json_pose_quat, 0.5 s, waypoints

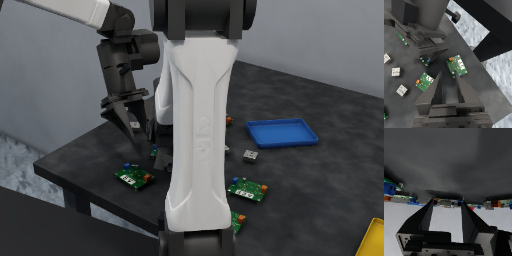R 386 -160 13, 77 5 -64, -6 100 0, 64. L 380 -53 75, -34 -44 -83, -79 61 0, 31. Camera -272 -418 520, 81 32 -49, 39 -92 4
{"right": {"position": [0.386, -0.160, 0.013], "rotation": [0.427, -0.027, 0.904, 0.015], "gripper": 0.064}, "left": {"position": [0.380, -0.053, 0.075], "rotation": [0.260, 0.425, -0.858, 0.127], "gripper": 0.031}}

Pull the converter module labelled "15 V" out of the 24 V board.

{"right": {"position": [0.379, -0.160, 0.018], "rotation": [0.416, -0.118, 0.900, 0.057], "gripper": 0.054}, "left": {"position": [0.384, -0.072, 0.066], "rotation": [0.258, 0.428, -0.857, 0.128]}}
